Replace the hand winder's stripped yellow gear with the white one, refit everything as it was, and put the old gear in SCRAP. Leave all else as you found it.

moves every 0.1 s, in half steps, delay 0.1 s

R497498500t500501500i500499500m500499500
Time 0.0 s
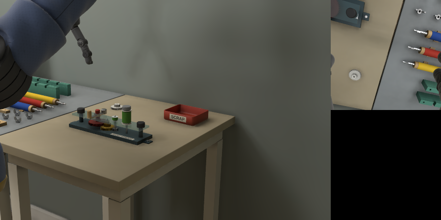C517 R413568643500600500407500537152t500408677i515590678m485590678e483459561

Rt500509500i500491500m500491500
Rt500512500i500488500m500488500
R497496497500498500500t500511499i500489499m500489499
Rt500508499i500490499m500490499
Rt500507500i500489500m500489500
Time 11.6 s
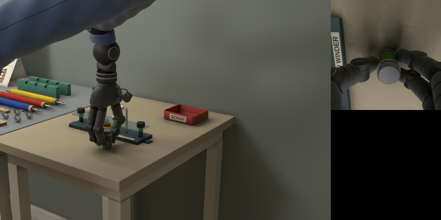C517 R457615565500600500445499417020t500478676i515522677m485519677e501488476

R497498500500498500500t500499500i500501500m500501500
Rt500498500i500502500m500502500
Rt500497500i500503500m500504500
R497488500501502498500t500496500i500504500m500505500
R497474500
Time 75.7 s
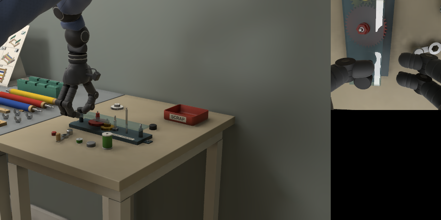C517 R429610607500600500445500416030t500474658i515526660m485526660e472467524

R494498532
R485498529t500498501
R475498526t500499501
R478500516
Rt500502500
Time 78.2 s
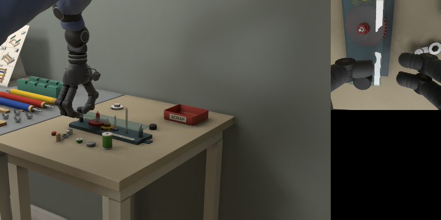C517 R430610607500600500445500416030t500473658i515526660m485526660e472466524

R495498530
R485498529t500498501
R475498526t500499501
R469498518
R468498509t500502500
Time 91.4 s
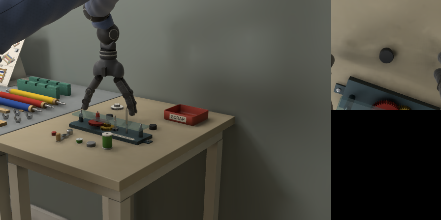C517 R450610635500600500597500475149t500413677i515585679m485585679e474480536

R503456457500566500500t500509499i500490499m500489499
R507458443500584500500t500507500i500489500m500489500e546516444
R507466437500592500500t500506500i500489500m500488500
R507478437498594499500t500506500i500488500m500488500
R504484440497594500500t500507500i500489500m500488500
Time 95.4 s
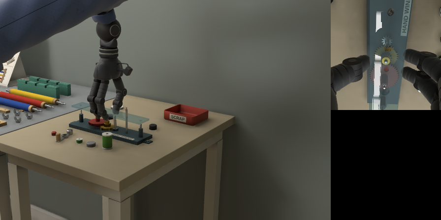C517 R455601599500600500446500416046t500466676i515535678m485535678e493482502

R497460500
R499460502
R500462506
R505470515
R515490532
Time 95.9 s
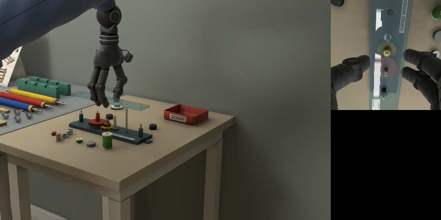C517 R456592601500600500446500416046t500466676i515535678m485535678e491478501

R526514549e491510537
R539542565e493524554
R542558574
R542570571
R535572560
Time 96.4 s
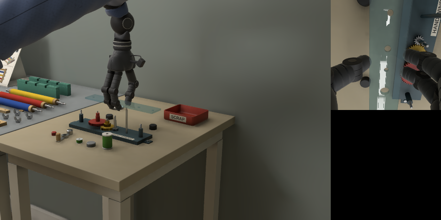C517 R466604617499600499446499416046t500466676i515535678m485535678e489485516

R524564539503500497500
R513548522
R502530510
R497516503
R497504500
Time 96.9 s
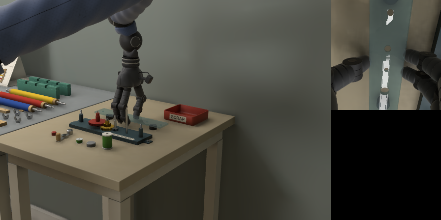C517 R470616623500600500446500416046t500466676i515535678m485535678e490493522

hold
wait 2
Rt500514496i500488497
Rt500507498i500494499m500495499
R497498500500498500500t500499500i500501500m500501500
Rt500498500i500502500m500502500
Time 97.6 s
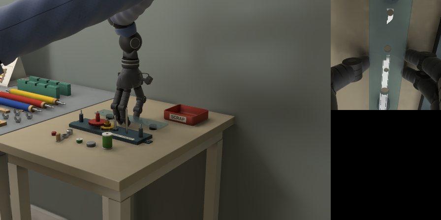C517 R470616624500600500446500416048t500465676i515536678m485536678e490493522

R497496500500500500500t500498500i500503500m500503500
R498486499t500497500i500504500m500504500
R498474499t500499500i500501500m500501500e494486498
R496460499t500490500i500508500m500508500
R491450498i500506500m500506500
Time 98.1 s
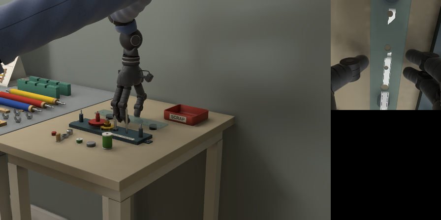C517 R470612623500600500446500416057t500460677i515540678m485540678e489490521

R481446489
R466444478i500502500m500502500
R441450462
R423462449e500474473
R417482446e500482479
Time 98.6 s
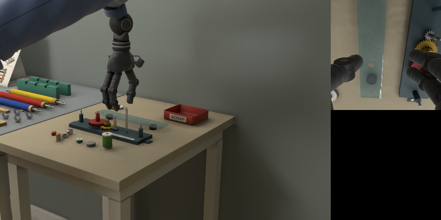C517 R459599616501600501446501416069t500453676i515545678m485545678e488482515

R421502447499502502500
R438524459
R457538473
R478540486
R490528494
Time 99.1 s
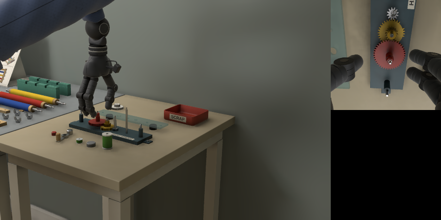C517 R445605607500600500445500416069t500453676i515545678m485545678e490485514

R494514498
hold
hold
hold
R500504500
R500510500
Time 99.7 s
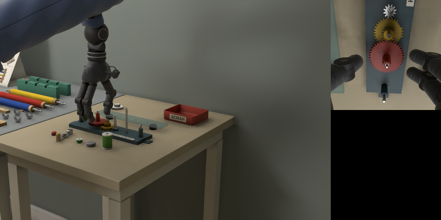C517 R445608606500600500445500416069t500453676i515545678m485545678e490486514

R497518500
R497522500
R497522500498498499500e502510510
R497514500
R497506500
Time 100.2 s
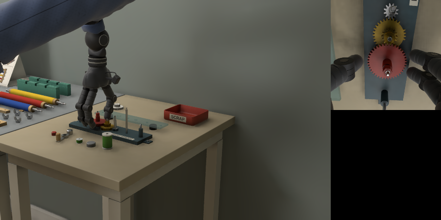C517 R445613606500600499446499416069t500453676i515545678m485545678e491489516

Rt500504500i500496500m500496500
Rt500506500i500495500m500495500
R497498500501502498500t500504500i500497500m500497500
Rt500503500m500497500
Rt500505500m500499500
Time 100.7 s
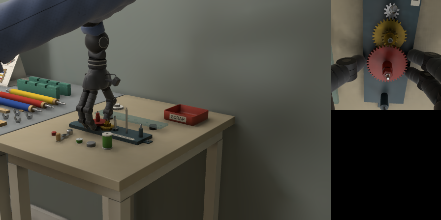C517 R445614606501600500445500416062t500458677i515542678m485542678e491489516

R497498500m500499500
Rt500501500
Rt500503499i500496499m500496499
R497494500t500506498i500493499m500493499
R497484500t500509498i500492499m500491499
R497474500i500492499m500492499
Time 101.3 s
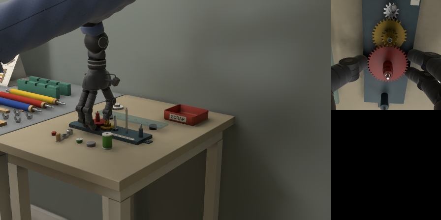C517 R445613607501600500445500416056t500462676i515540678m485541678e491489516

R496464499t500510498i500492499m500493499
R497458500m500493499
R497454500i500493499
R500456500e493478486
R505460504e494480489
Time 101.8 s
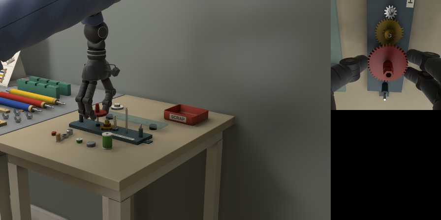C517 R445604606501600500445500416055t500462676i515540678m485540678e489483513

R514468512e497488495
R535482527e497498503
R557498541e499510513
R573516553e502522523
R581528557500500500500e502528531
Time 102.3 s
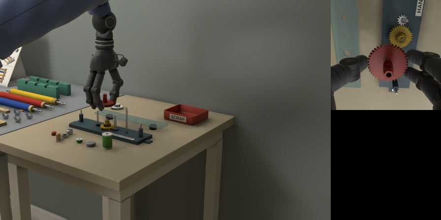C517 R455599613500600500445500416055t500462676i515540678m485540678e488483515

R573540550e504534532
R558544540e505536531
R534542524e506532521
R514536512
R500524503
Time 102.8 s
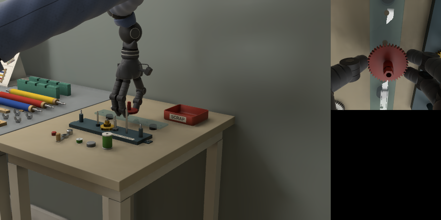C517 R470611624499600499445499416055t500462676i515540678m485540678e489490522

R497516500
hold
hold
hold
Rt500507499i500495499m500495499
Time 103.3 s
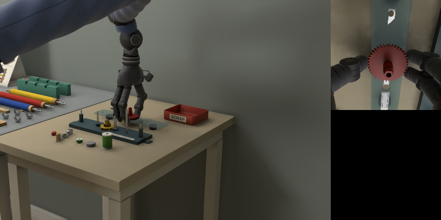C517 R471614624500600500445500416055t500462676i515540678m485540678e489492522

Rt500502500i500498500m500499500
Rt500499500i500501500m500501500
Rt500498500i500502500m500502500
R498486499t500497500i500504500m500504500
R497474497t500496500i500505500m500504500
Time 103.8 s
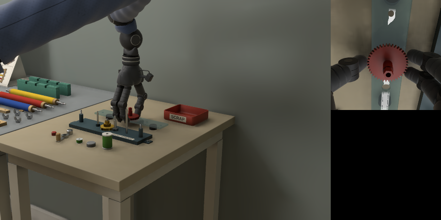C517 R471613624500600500445500416060t500460676i515542678m485542678e489491522

R496460499t500496500i500503500
R496454502t500504500i500495500m500495500
R496452499t500512500i500488500m500488500
R492456493i500488500m500488500
R481466479t500512500i500488500m500488500
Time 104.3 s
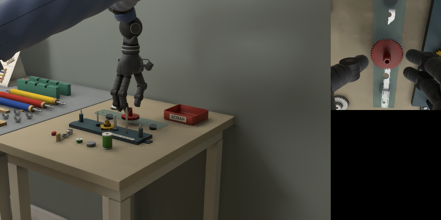C517 R470602623500600500445500416046t500466676i515535678m485535678e488486519

R467476458t500512500i500488500m500488500e505482470
R452488437t500510500i500488500m500488500e514488456
R441498422t500505500i500490500m500494500e519496450
R441510425t500503500i500495500m500495500e521506457
R449518437t500502500i500499500m500498500e519510469
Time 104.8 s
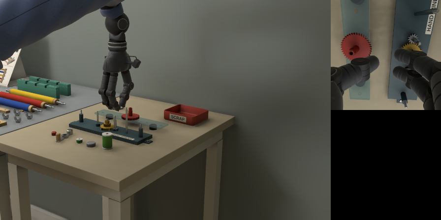C517 R458600607501600500445501416020t500478676i515520678m485522678e491483508

R466524460t500508497i500496498m500494498
R483522480t500502500i500498500m500498500
R492512493t500505499i500495499m500495499
Rt500496502i500501501m500501501
hold
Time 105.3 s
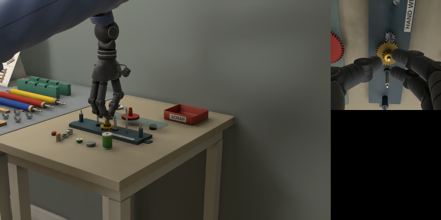C517 R454605601500600500445500416011t500484676i515517677m485517677e493485506

Rt500496501
R498498499
R498508499
R497520500
R497528500500498500500
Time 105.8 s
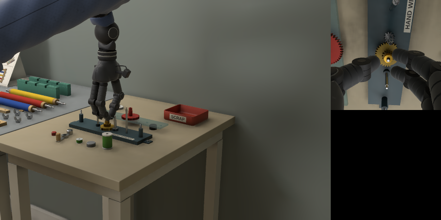C517 R454607601500600500445500416016t500480677i515519678m485519678e493486507

R497526500
R496514499
Rt500504500i500496500m500496500
R497498500t500505500i500495500m500495500
R497498500500502500500t500505500m500495500
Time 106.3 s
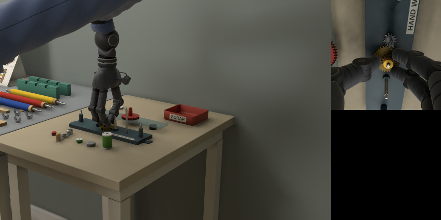C517 R454611601500600500446500416012t500482677i515517678m485517678e494488508

Rt500501500i500499500m500499500
Rt500503499i500497499m500497499
Rt500505497i500497498m500497498
Rt500506498i500495498m500495498
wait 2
R497498500
hold
R498498499
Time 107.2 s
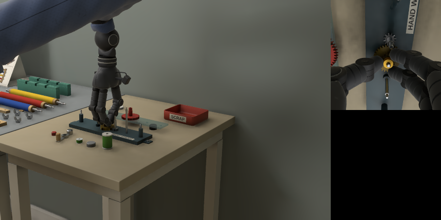C517 R454611601500600500445500416006t500485676i515515678m485514677e494488508

hold
hold
R497500500
R497498500
R497488500
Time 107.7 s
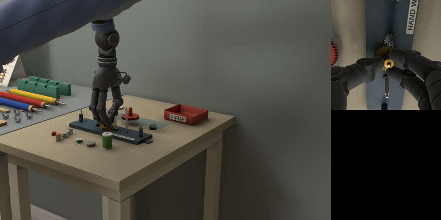C517 R454611601500600500445500416004t500486676i515514677m485512677e494488508

R497476500
R496462499t500503499m500498500e492480491
R492454503t500501499m500499500e488472492
R474452515
R454456529i500498500
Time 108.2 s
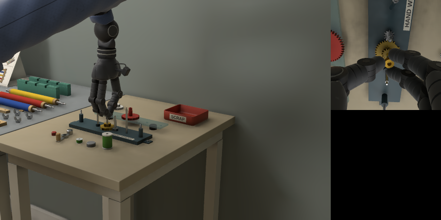C517 R452602602500600500445500416002t500487675i515513677m485512677e491482507

R427466545
R410478555
R413496552e463498574
R428510543e469506563
R455518527e485514542
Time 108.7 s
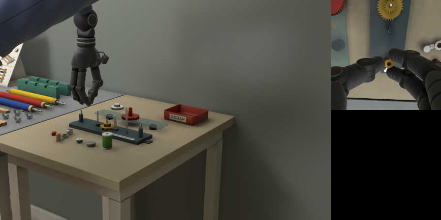C517 R432598615500600499445500416002t500487675i515512677m485512677e481480524

R478522513e499518523
R493518502e506516508
R496512499e506514502
Re504508501
hold
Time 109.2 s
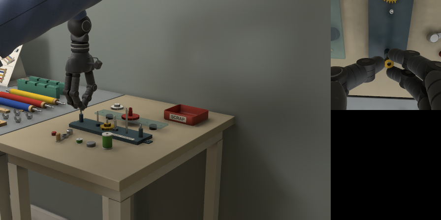C517 R429603617500600499445500416002t500487675i515512677m485512677e481482528

R497498500
hold
hold
hold
R499500502492500503500
R499502504485500508500
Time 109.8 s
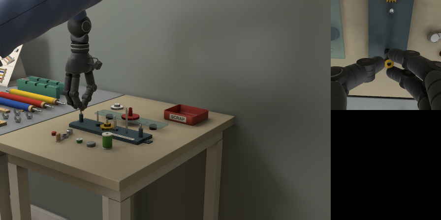C517 R429603617500600499445499416002t500487675i515512677m485512677e481483529

R499506504486500507500
R499510502492500503500
R498510499
R498508499
hold
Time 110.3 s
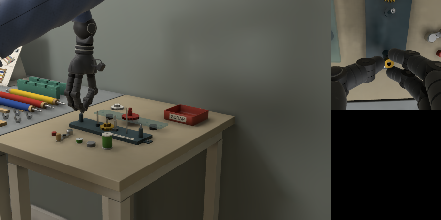C517 R430606617495599491446489417002t500487675i515512677m485512677e480485532

hold
R497498500
hold
hold
R497502500
R497506500
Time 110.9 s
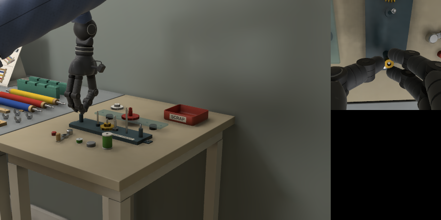C517 R430606618495599491446490417002t500487675i515512677m485512677e480486533

R497508500
R497506500
R497504497
hold
R497498500
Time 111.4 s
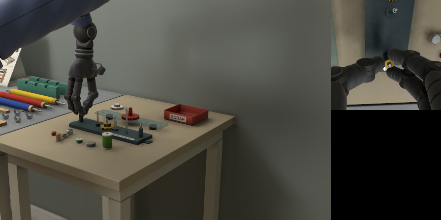C517 R430608617495599491446490417002t500487675i515512677m485512677e481487533

hold
hold
hold
Rt500501500i500500499m500499500
R498498499500498500500t500497501i500503500m500503500
Rt500493502i500507501m500507501
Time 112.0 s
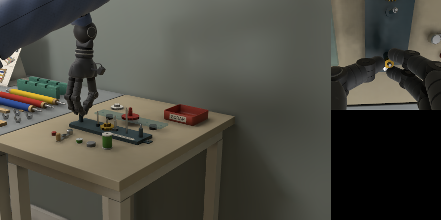C517 R430608617495599491446490416003t500487675i515513677m485512677e480487533

R497496500500500500500t500492501i500507501m500508501
R497484500
R498472499t500496500i500503500m500504500
R501464496t500493500i500507500m500507500
R509462489501500498500m500506500e500478479
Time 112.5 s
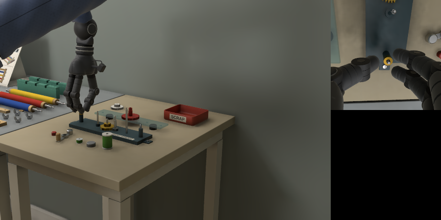C517 R430604617495599491446490417022t500477677i515521678m485522678e480484531

R534468474504500495500e515478455
R558478455507500495500e533488431
R578492441508500497500e549500410
R583506437510502495500e550510406
R569516448508500497500e541516425
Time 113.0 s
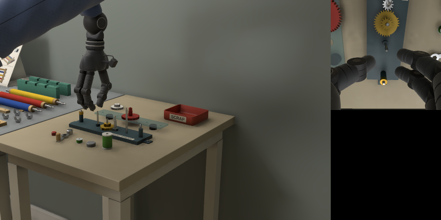C517 R447600605499600498445497416030t500473677i515526678m485526678e489481512

R544524464505500497500
R520526483
R505524494
R498512499
hold
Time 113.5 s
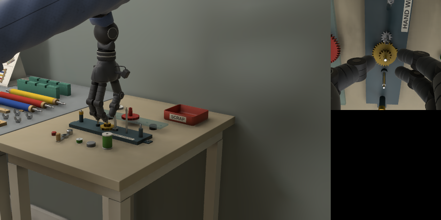C517 R453606600500600500445500416030t500473677i515526678m485526678e493485505

hold
R497498500
hold
hold
R497498500
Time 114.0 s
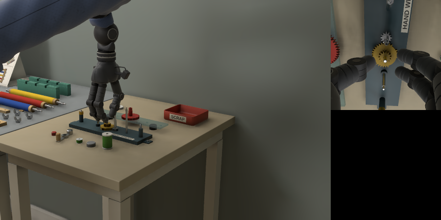C517 R453607600500600500445500416030t500473677i515526678m485526678e493485505

R497498500
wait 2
R497504500
R494512500
R494520500
R497524500
R498520499
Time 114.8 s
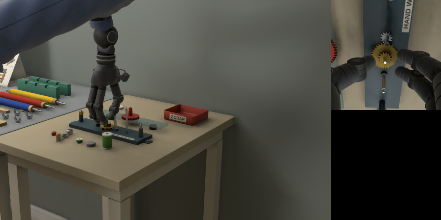C517 R453610600500600500445500416030t500473677i515526678m485526678e494488507

R497514500
R497506500
hold
Rt500503500i500496500m500495500
Rt500504500i500495500
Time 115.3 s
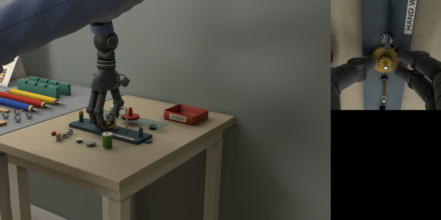C517 R453613600500600500445500416030t500473676i515526678m485526678e495489507

R496502499i500495500m500495500
Rt500504501i500494500m500495500
Rt500504501i500494500m500495500
Rt500499500i500493499m500499499
Ri500493499m500500499
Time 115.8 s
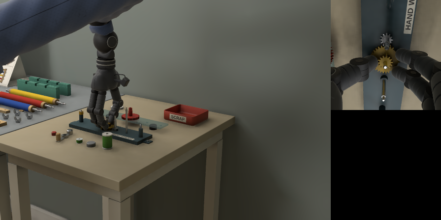C517 R453612600500600500445500416023t500476677i515523679m485520678e494489507

Rt500503499i500497499m500497499
Rt500509498i500493498m500493499
Rt500515495i500489496m500489497
Rt500518494i500485495m500486495
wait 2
R497494500
R497482500
R497466500e494482492
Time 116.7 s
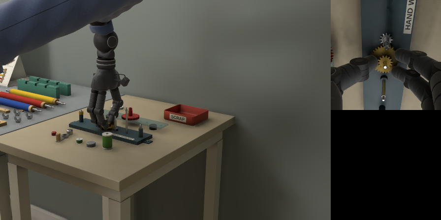C517 R453612600500600500445500416022t500476677i515523679m485520679e494488507

R497458500e491476489
R497456500
R497458500
R497456500
R499456502
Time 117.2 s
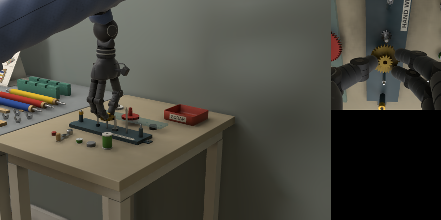C517 R453602600500600500445500416022t500476677i515523679m485520679e492482504

R504460514500506500500
R513466530500516500500
R527478558498528499500e486498538
R540494582498540499500e483510559
R546510596500546500500e484524571
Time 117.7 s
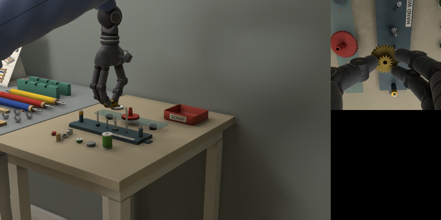C517 R458594609500600500433500426022t500476677i515523679m485520679e488480511

R550522599501548498500
R550530599501550498500
R547540596501548498500
R545552589501544496500
R540558579501540496500e481558574
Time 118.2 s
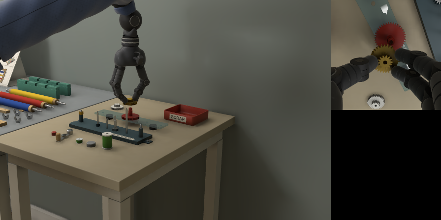C517 R472602635499600499408499462022t500476677i515523679m485520679e484492532

R525556556503528497500e488550553
R514550530503516497500e497542531
R504536511
R500520503
R497508500
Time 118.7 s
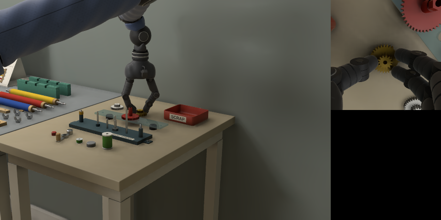C517 R477615646500600499402500479022t500476677i515523679m485520679e482501540

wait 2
R497502500t500516494i500487495m500488495
Rt500508496i500494497m500495497
Rt500499499i500501499m500503499
R497500500t500496500i500504500m500506500
R497488500t500495500i500504500m500507500
